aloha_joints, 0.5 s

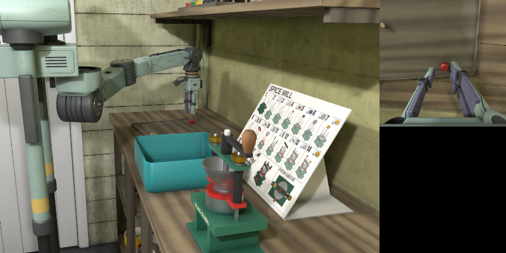R joints -68 98 87 47 -95 -98 15, 714 469 75, -1 -1 -100, -8 100 -1, 35. Torso joints 598. Base. Camera 218 -1175 448, 28 93 -25, 96 -28 1
[-1.184, 1.716, 1.520, 0.825, -1.653, -1.715, 0.266, 0.29, 0.598, 0.000, 0.000, 0.000]

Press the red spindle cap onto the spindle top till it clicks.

[-1.170, 1.706, 1.524, 0.798, -1.635, -1.698, 0.271, 0.29, 0.598, 0.000, 0.000, 0.000]
